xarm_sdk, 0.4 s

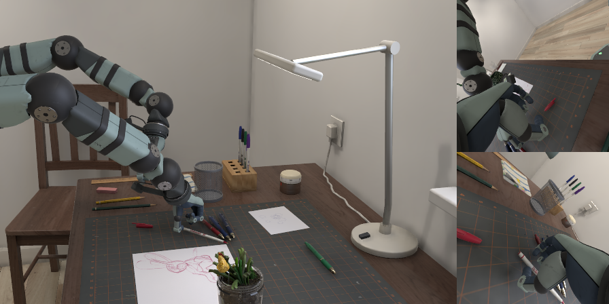R 627 -127 11, -2 1 -100, 71 70 0, 15, tips 14 20 90, 14 59 91, 5 37 62, -9 34 55. L 539 -40 105, -2 2 -100, 34 94 1, 16, tips 14 -19 90, 14 -60 91, 5 -36 62, -9 -33 55. Camera 463 -1209 563, 23 92 -31, 97 -24 1
right.set_servo_cartesian([627.5, -127.2, 10.8, -179.8, -1.2, 134.7])
right.set_gripper_position(161)
right.move_thumb(13.9, 19.8, 90.2)
right.move_index(14.1, 58.8, 91.2)
right.move_middle(5.2, 36.6, 62.3)
right.move_ring(-8.6, 34.3, 55.3)
left.set_servo_cartesian([538.9, -40.5, 105.3, 179.3, -1.7, 160.3])
left.set_gripper_position(172)
left.move_thumb(13.7, -19.2, 90.4)
left.move_index(14.0, -59.8, 91.4)
left.move_middle(5.1, -36.4, 62.2)
left.move_ring(-8.7, -33.3, 55.4)

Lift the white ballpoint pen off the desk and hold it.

right.set_servo_cartesian([627.9, -127.0, 2.1, -179.8, -1.2, 134.7])
right.set_gripper_position(162)
right.move_thumb(13.9, 19.8, 90.3)
right.move_index(14.1, 59.5, 91.4)
right.move_middle(5.2, 36.6, 61.7)
right.move_ring(-8.6, 34.5, 55.4)
left.set_servo_cartesian([538.9, -40.6, 105.4, 179.3, -1.7, 160.3])
left.set_gripper_position(174)
left.move_thumb(13.5, -19.4, 90.4)
left.move_index(13.8, -59.3, 91.4)
left.move_middle(5.3, -36.3, 62.6)
left.move_ring(-8.8, -33.3, 55.5)
